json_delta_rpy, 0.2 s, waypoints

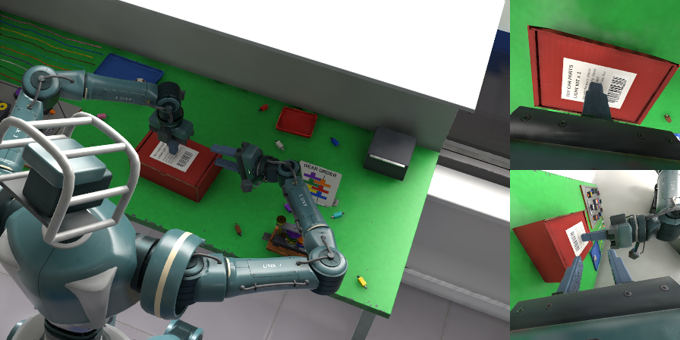R 473 -136 152, 11 97 -21, 2 21 98, 42. L 490 2 94, -1 0 -100, -12 -99 0, 0. Base. Camera -480 -537 1511, 56 17 -81, 34 -94 3

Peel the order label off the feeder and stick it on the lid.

{"right": {"position": {"x": -3.9, "y": -28.2, "z": 18.0}, "rotation": {"roll": 0.1, "pitch": 0.1, "yaw": 0.0}}, "left": {"position": {"x": 0.2, "y": -1.0, "z": -9.0}, "rotation": {"roll": -0.1, "pitch": -0.1, "yaw": 0.1}}, "base": {"forward": 0.1, "left": -0.1, "turn_left": 0.0}}
